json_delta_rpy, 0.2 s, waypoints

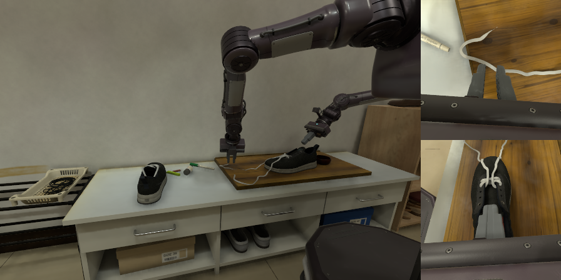R 493 -4 556, -9 76 -64, 99 12 0, 0. L 528 372 472, 42 -15 -90, -29 -96 2, 15. Base. Camera -331 704 808, 94 -25 -25, -25 -97 2

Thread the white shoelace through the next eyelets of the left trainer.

{"right": {"position": {"x": -0.1, "y": 0.0, "z": 0.1}}, "left": {"position": {"x": 22.9, "y": 1.3, "z": 6.8}, "rotation": {"roll": -1.3, "pitch": -6.9, "yaw": -9.7}}, "base": {"forward": 0.1, "left": 0.0, "turn_left": 0.0}}
